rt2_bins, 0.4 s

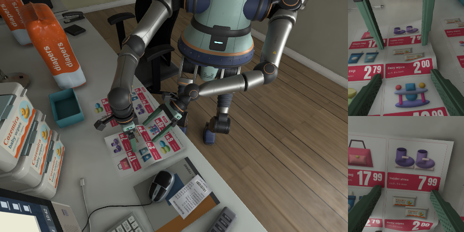R 585 -282 15, 0 -1 -100, -78 -63 0, 80. L 527 -216 15, 51 -62 -60, -77 -63 -1, 80. Camera 944 -69 645, -63 -8 -77, -18 98 4

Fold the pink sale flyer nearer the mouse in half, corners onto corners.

0 128 128 127 128 128 128 1 128 128 129 127 128 127 0
